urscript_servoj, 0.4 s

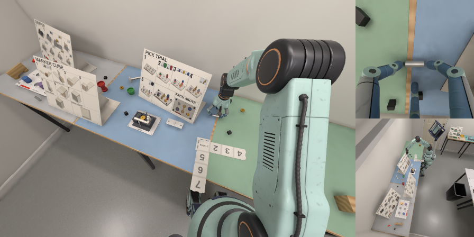R joints -2 41 94 0 37 -46, 517 22 24, 0 0 -100, 66 75 0, 58, tips 0 -37 146, 32 18 147, -32 19 147. Torso joints 274. Base. Head 5 59. Camera 41 216 706, 52 5 -86, 10 -100 0
servoj([-0.0400, 0.7240, 1.6420, -0.0085, 0.6409, -0.7977])
rq_move(152)
set_thumb([0.000, -0.037, 0.146])
set_index([0.032, 0.018, 0.147])
set_middle([-0.032, 0.019, 0.147])
set_torso([0.274])
set_base([0.000, 0.000, 0.0000])
set_head([0.0952, 1.0258])

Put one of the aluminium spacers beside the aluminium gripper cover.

servoj([-0.0399, 0.7421, 1.6409, -0.0088, 0.6216, -0.7975])
rq_move(154)
set_thumb([0.000, -0.033, 0.146])
set_index([0.029, 0.017, 0.147])
set_middle([-0.032, 0.018, 0.146])
